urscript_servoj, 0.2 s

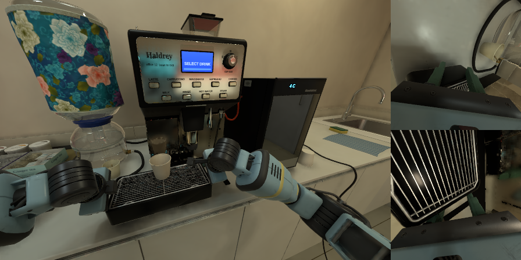R joints 88 35 -48 110 39 -98 140, 606 -201 70, 61 -2 -79, 79 1 61, 50. L joints 117 37 -87 108 55 -81 162, 605 153 66, 59 1 -80, 80 -1 59, 49. Torso joints 393. Base. Head -17 22. Camera 208 -27 434, 88 -27 -38, -30 -96 0
servoj([1.5276, 0.6109, -0.8423, 1.9202, 0.6860, -1.7067, 2.4456]) # right
rq_move(138) # right
servoj([2.0429, 0.6508, -1.5222, 1.8789, 0.9651, -1.4131, 2.8291]) # left
rq_move(141) # left
set_torso([0.393])
set_base([0.000, 0.000, 0.0000])
set_head([-0.2998, 0.3858])

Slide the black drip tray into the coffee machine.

servoj([1.5034, 0.6851, -0.7965, 1.9166, 0.7370, -1.6490, 2.3985]) # right
rq_move(139) # right
servoj([2.0457, 0.5054, -1.5266, 1.7991, 0.9471, -1.4447, 2.8994]) # left
rq_move(142) # left
set_base([0.000, 0.000, 0.0001])
